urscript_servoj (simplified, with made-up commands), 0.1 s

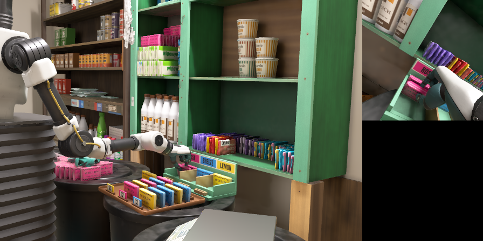R joints 24 9 73 -1 -30 18, 649 -322 705, 43 2 -90, 88 -22 42, 8, tips 15 30 124, 16 60 125, 7 45 63, -10 42 56, -22 42 51. Torso joints 263. Base. Camera -635 -1417 1087, 75 65 -11, 66 -75 2
servoj([0.4213, 0.1633, 1.2791, -0.0102, -0.5201, 0.3110])
rq_move(234)
set_thumb([0.015, 0.030, 0.124])
set_index([0.016, 0.060, 0.125])
set_middle([0.007, 0.045, 0.063])
set_ring([-0.010, 0.042, 0.056])
set_little([-0.022, 0.042, 0.051])
set_torso([0.263])
set_base([0.000, 0.000, 0.0000])

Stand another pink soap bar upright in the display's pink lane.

servoj([0.4210, 0.1640, 1.2783, -0.0108, -0.5191, 0.3118])
rq_move(228)
set_thumb([0.016, 0.029, 0.124])
set_index([0.016, 0.063, 0.125])
set_ring([-0.011, 0.042, 0.057])
